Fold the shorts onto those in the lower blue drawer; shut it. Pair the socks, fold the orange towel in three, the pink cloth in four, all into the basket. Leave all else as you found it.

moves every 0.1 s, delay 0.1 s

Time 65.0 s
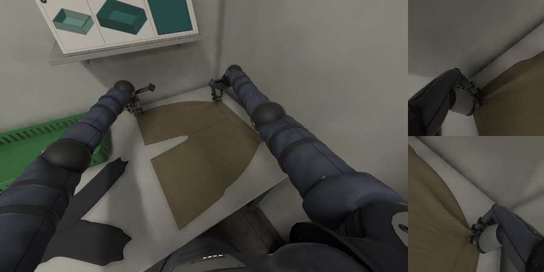C548 R519621433500600500452499588002t516531624i521548625m504547626r487547622l472549609e547569336 L418621407499600503544503410000t516467624i522453625m504455624r488453622l472451610e419573304 E486549

R502500498500500500500 L502495496501500501500
R503496496501500500500 L504488493502500501500
R505491493502500501500 L507481490502500501500
R505489492503500502500 L509478487503500502500
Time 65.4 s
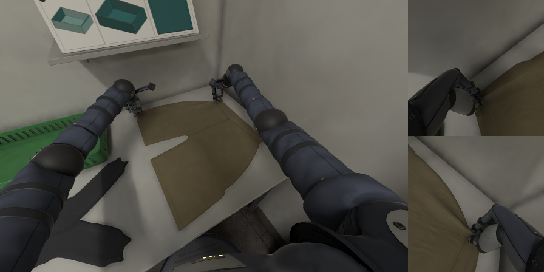C549 R520619431499600502452498588002t516531624i521548625m504547626r487547622l472549609e553577333 L420616404498600505544506410000t516466624i522452625m504455624r488453622l472451610e413575300 E486549

R505489492503500502500 L510479485503500502500
R505490492504500502500 L510480483503500502500
R505491492504500502500 L511481482504500502500
R505492492504500502500 L512482482504500502500
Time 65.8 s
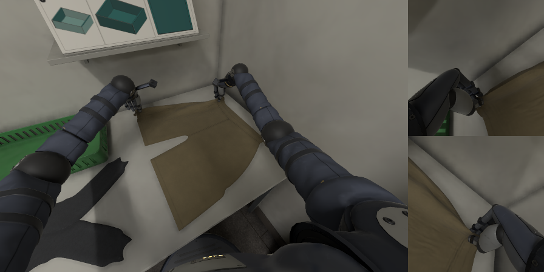C549 R522615427496600508452491587002t516531624i521548625m504547626r487547622l472549609e560585329 L424607397494599511544513411000t516466624i522452625m504455624r488453622l472451610e406577296 E486549

R505493492504499502500 L513483481504500502500
R505494493503500503500 L512484481504500502500e488499493
R504493493503500503500 L512484481503500502500
R504493493503500502500 L512483481503500502500
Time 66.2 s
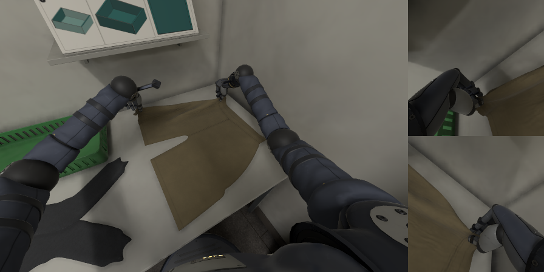C549 R524611424493599514452485586002t516531624i521548625m504548626r487547622l472549609e565590326 L429600389491598518543520412000t516466624i522452625m504455624r488453622l472451610e401577293 E486549

R504494493503500501500 L513484480503501501500
R503494493503500502500 L513485480503500501500
R503495493503500502500 L513485480504500502500
R504495494 L512486481504500502500
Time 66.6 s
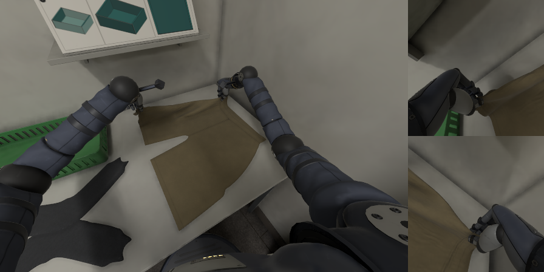C549 R525609421490598518453479586002t516531624i521548625m504548626r487547622l472549609e569594323 L435593380489596524542526413000t516466624i522452625m504455624r488453622l472451610e398577290 E486549

R503496495502500501500 L510488482503500502500
R502497496 L509491486502500501500
R502499497501500501500 L507494490501500501500
L504497495
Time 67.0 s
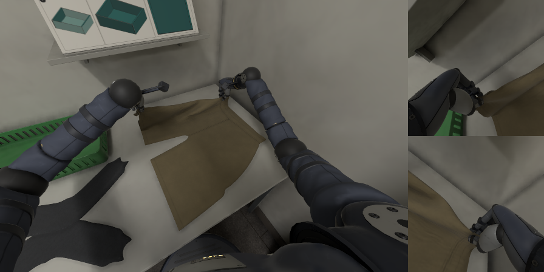C549 R526607420489597521453477585002t516532624i521548625m504548626r487547622l472549609e571596322 L439588374486595527542531414000t516466624i522452625m504455624r488453622l472451610e397578290 E486549

hold
R500499500 L500500500
hold
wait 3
B496500499
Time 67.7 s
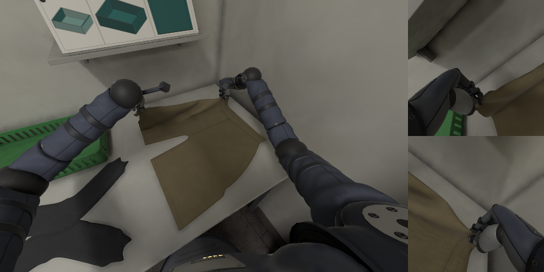C549 R526607420489597521453477585002t516532624i521548625m504548626r487547622l472549609e571596322 L439588373486595527542530414000t516466624i522452625m504455624r488453622l472451610e397578290 E486549

B486500497
B473500492
B460501486
B449501481
